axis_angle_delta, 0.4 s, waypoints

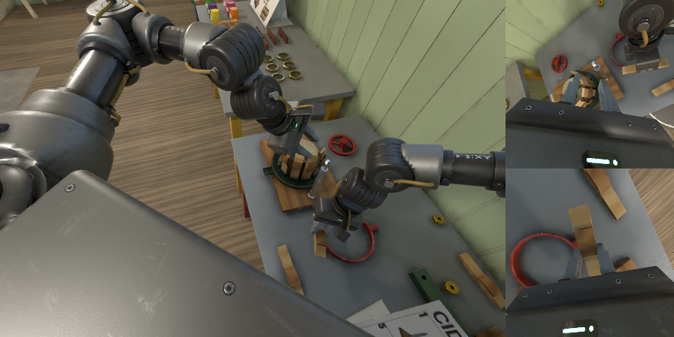R 383 -42 78, -23 14 -96, -28 94 20, 27. L 487 71 280, 40 -53 -75, -89 -4 -45, 34. Base. Camera 114 33 683, 50 27 -82, 47 -88 0

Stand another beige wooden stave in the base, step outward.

right position: 6.4 -3.4 2.0; rotation: 0.07 0.61 -0.79 31.4; gripper: 0.0
left position: -3.4 -7.5 -3.0; rotation: 0.56 -0.51 -0.65 34.0
base: 0.0 0.0 0.1
